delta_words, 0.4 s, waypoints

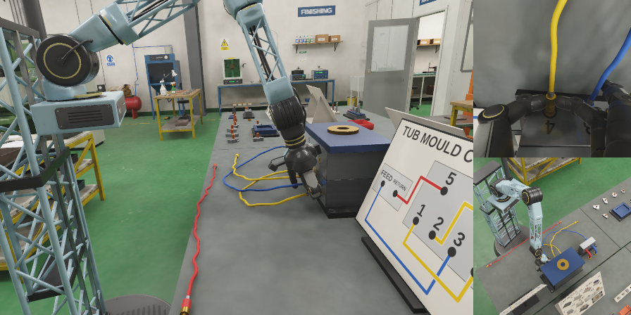R 220 405 879, 30 95 8, -10 -5 99, 11, tips 0 -21 158, 30 95 176, 0 14 162, -30 93 176. Camera 457, -2 30 95, 100 5 0

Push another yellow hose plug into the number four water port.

R left 11 down 5 away 2 tipaway 1 cw 2 tipright 6 open 10t500495499i500508495m500507499r500510495
